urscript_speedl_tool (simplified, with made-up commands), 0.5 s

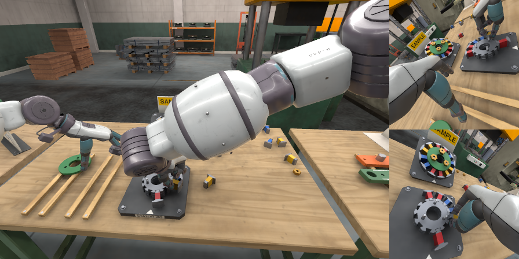R -70 458 412, 0 100 3, 50 -3 87, 0, tips 21 44 153, 25 72 155, 9 56 79. L -330 442 507, 1 100 1, -81 1 -59, 119, tips 21 14 152, 30 -128 154, 5 -130 154. Base. Head 4 32. Camera 519, 0 53 85, 100 0 0

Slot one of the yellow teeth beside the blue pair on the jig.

right: speedl(in_tool([0.000, 0.000, 0.000, 0.00, 0.00, 0.00]), a=5)
right: rq_move(244)
right: set_thumb([-0.003, -0.026, 0.006])
right: set_index([-0.005, 0.029, 0.005])
right: set_middle([0.000, 0.000, 0.000])
left: speedl(in_tool([0.000, 0.000, 0.000, 0.00, 0.00, 0.00]), a=5)
left: rq_move(0)
left: set_thumb([0.000, 0.000, 0.000])
left: set_index([0.000, 0.000, 0.000])
left: set_middle([0.000, 0.000, 0.000])
set_base([0.000, 0.000, 0.000])
set_head([0.00, 0.00])
